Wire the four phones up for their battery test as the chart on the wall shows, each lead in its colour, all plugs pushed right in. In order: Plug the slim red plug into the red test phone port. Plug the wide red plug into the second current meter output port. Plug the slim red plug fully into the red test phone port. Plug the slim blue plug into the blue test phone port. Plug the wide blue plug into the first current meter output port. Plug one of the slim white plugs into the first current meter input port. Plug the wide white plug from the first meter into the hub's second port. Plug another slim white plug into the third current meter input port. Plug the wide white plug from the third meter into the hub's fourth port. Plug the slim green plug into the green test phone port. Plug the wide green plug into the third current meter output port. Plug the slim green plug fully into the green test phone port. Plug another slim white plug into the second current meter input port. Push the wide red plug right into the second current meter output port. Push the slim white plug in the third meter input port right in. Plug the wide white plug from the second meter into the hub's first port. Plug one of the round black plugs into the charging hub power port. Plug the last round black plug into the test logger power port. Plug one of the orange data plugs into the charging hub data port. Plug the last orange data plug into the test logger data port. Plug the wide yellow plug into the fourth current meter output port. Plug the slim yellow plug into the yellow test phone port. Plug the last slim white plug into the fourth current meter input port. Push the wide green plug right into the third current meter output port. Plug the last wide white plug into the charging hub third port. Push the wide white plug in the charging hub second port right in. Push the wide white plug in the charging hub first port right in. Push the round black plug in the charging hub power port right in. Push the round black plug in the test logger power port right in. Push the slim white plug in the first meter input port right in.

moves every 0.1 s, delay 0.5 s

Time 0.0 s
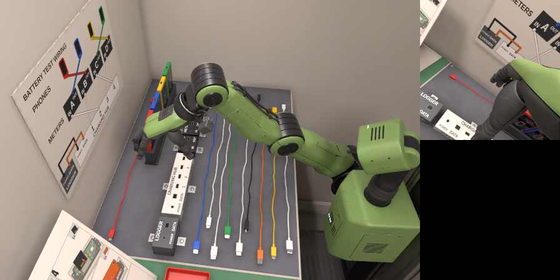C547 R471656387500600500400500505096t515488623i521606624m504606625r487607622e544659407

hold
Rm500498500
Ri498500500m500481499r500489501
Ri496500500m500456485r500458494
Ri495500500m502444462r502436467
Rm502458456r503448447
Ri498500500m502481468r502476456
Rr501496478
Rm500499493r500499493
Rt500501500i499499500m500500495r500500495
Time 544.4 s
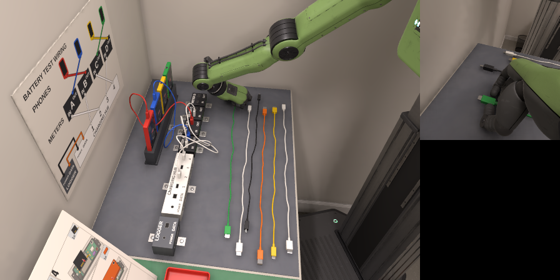C547 R522709498507590542599500484007t517531606i518564607m507543574r490540566e550627466

Rt500504500i501495500
Ri500495500
Rt500499499i500499499
Rt500502497i500496497m500500499r500500498
Rt500506496i501494496m500500497r500500497
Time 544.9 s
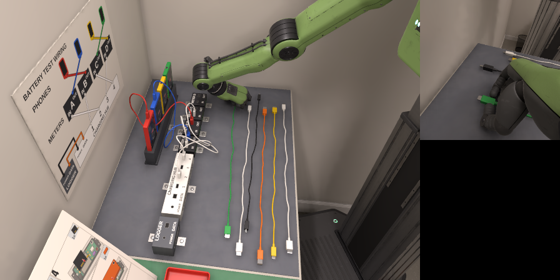C547 R522709498507590542599500484004t518533606i518561608m507543574r490540566e550627466

Rt501505498i501496498
Rt500501500i500498499m500500497r500500497
Rm500500497r500500497
Rm500500497
Rt500503499i501496499m500500497r500500497
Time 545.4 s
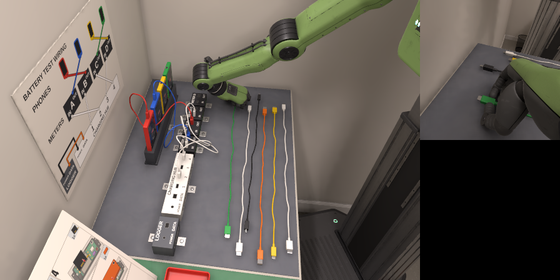C547 R522709498507590542599500484002t518533606i518558607m507543574r490540566e550628466

hold
Rm500500497r500501498
hold
R500499500
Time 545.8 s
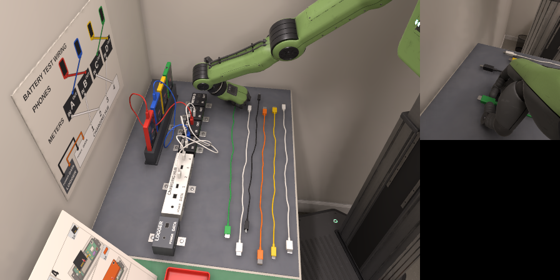C547 R522709498507590542599500484001t518534606i518558607m507543570r490540562e551628466

R501493502502502499500m500501499r500501499
R502486504505505498500
R504488505508505502500
R507495505511503507500
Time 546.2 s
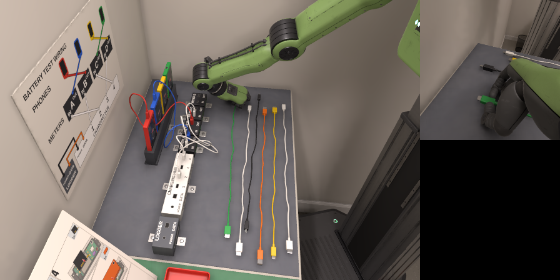C547 R522709498507590542599500484001t518534606i519558608m507543567r490540559e551628466

R510499504512502511500t500504498i500495497r500501499
R511497503512502514500t500503499i500496498
R511494501512502516500
R511490500511503518500t500504499
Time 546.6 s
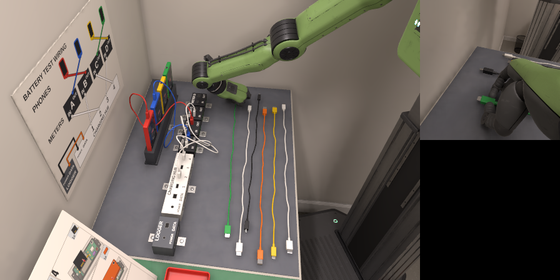C547 R523707499510589545598499480002t518534606i519558608m507544565r490542558e551628467

R508484500511506521500t500505498i501495497m500501499
R504479502511508523500i501494497
R497475504511511524500t501506497i502493496
R491473507510513524500t501507497i502492496m500500499r500500499
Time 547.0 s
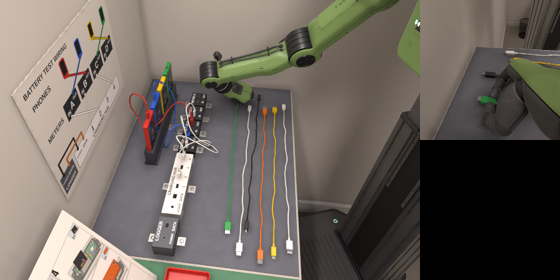C547 R526705501499581559596517478002t518534606i518558608m507544564r490543557e566637470

R483471511509515523500t501508496i502492495
R479471514508515521500
R480477513506513516500t501507497i501492496
R485484511504509511500t501505498i500494497
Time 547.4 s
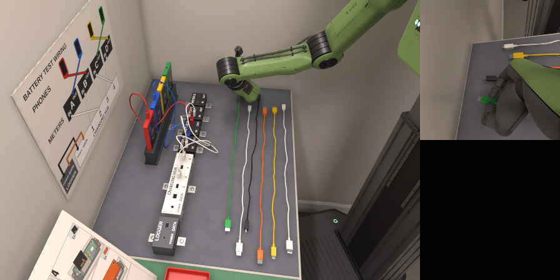C547 R528698501482567572584549476002t517534606i518558608m507545564r490543557e583642476

R492492506502505506500t500504499i499495498
Rm500500501r500500501
R500499500
Rt501504498i501495497
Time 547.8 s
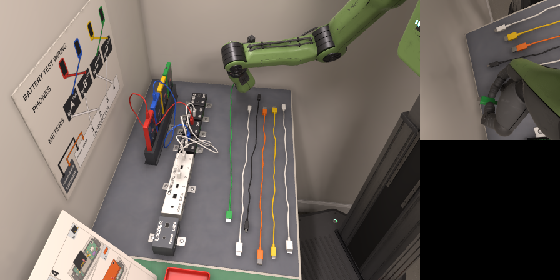C547 R522685506479549585557577470002t518534606i520557608m507545563r490543556e585639483

hold
R501498500
R501492500e500492500
R500483500e500483500
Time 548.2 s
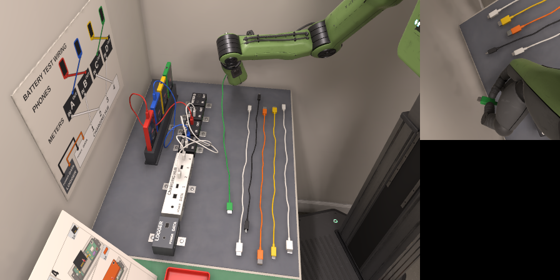C547 R518680509482543588545583468002t517534606i518557608m507545563r490543556e582638484

R500476500e499478500
R501473500e499477501
R501473500e500477501
R500476500e500478500
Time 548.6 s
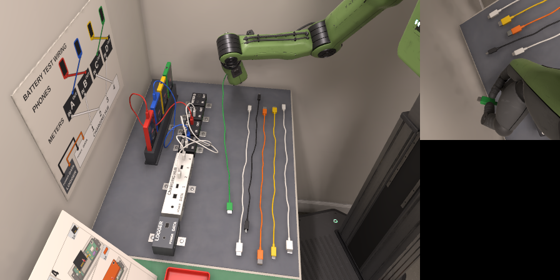C547 R518680509482543588545583469002t518534606i518557608m507545564r490543557e582638484

R500480500e500478499
R500485500e500480498
hold
hold
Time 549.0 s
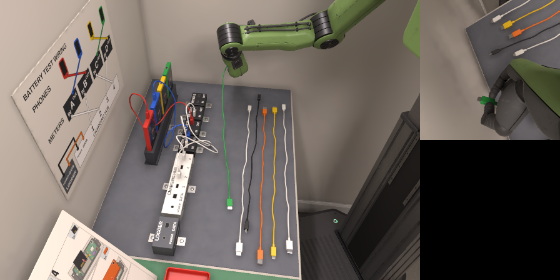C547 R518671509482543588546583469002t518534606i518557608m507545564r490543557e582629485

hold
hold
hold
hold
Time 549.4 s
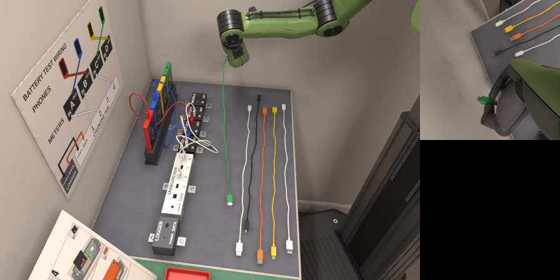C547 R518662509482543588545583469002t518534606i518557608m507545564r490543557e582619484

B500500504
B499500514
B498500529
B498500543
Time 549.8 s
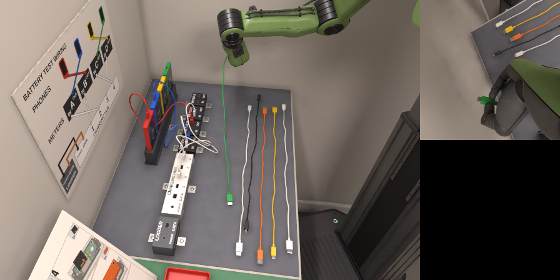C547 R518662509482543588546583468002t518534606i518557608m507545564r490543557e582619484

R499499498 B498500554
B497500564
B496500571
B496500575
B496500575
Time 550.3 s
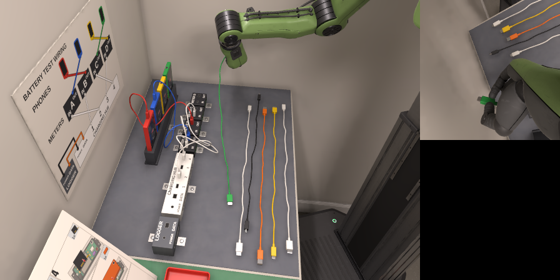C547 R514662505478543587547583470002t518534606i518557608m507545564r490543557e580619482

B496500573
B496500569
B497500561
B498500551
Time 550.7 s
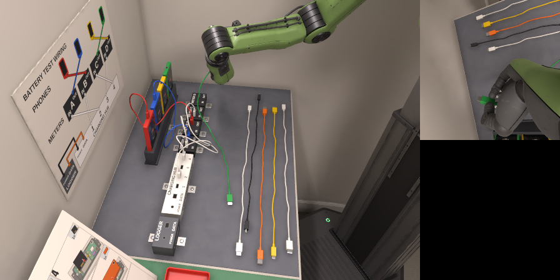C547 R500662482462544582551583479002t518534606i518557608m507545564r490543557e568619472

B498500539
B498500525
R500500501 B500500510
R501500502 B506500492
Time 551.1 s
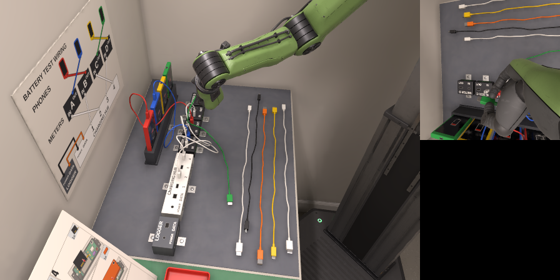C547 R489662452446544572555583491002t518534606i518557608m507545564r490543557e557619457

B515500472
R499501500 B524499455
B529498445
B529498446
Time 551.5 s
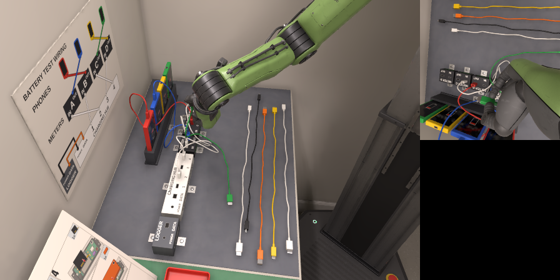C547 R485661434437543565555583498002t518534606i518557608m507545564r490543557e553619448

B524499458
B514500477
hold
R503498500
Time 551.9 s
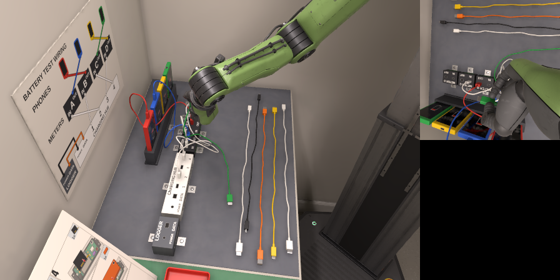C547 R484661441441543569555583494002t518534606i518557608m507545564r490543557e551619450

hold
hold
hold
hold
